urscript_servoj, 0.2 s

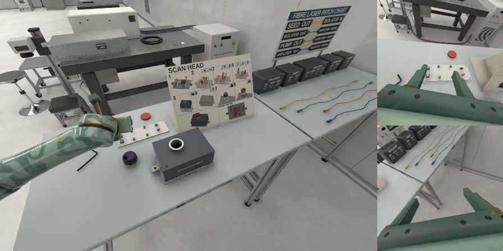R joints 77 106 -85 119 58 -46 -110, 430 -566 188, 72 -26 -65, -34 -94 0, 110. L joints 47 50 -52 123 45 -104 -76, 543 283 143, 77 22 -60, 28 -96 0, 62. Torso joints 351. Base. Camera 143 6 532, 72 5 -69, 7 -100 0
servoj([1.3419, 1.8569, -1.4748, 2.0856, 1.0180, -0.7979, -1.9285]) # right
rq_move(1) # right
servoj([0.8227, 0.8744, -0.9032, 2.1381, 0.7886, -1.8145, -1.3294]) # left
rq_move(112) # left
set_torso([0.351])
set_base([0.000, 0.000, 0.0000])

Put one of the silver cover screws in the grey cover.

servoj([1.3411, 1.8557, -1.4754, 2.0816, 1.0195, -0.7951, -1.9317]) # right
servoj([0.8237, 0.8715, -0.9038, 2.1378, 0.7890, -1.8181, -1.3287]) # left
set_base([-0.005, 0.030, -0.0452])
